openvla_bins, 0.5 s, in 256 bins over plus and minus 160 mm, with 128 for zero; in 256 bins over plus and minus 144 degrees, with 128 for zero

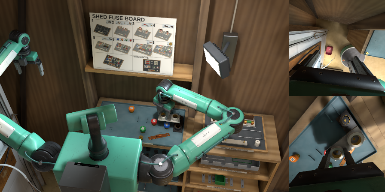R 105 106 1758, 1 70 71, 77 45 -45, 41. L -589 -124 1652, 2 72 69, 99 9 -12, 110. Base. Camera 1387, -2 -72 -69

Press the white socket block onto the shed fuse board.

191 133 116 127 128 128 73 128 128 128 128 128 128 255 128 128 128
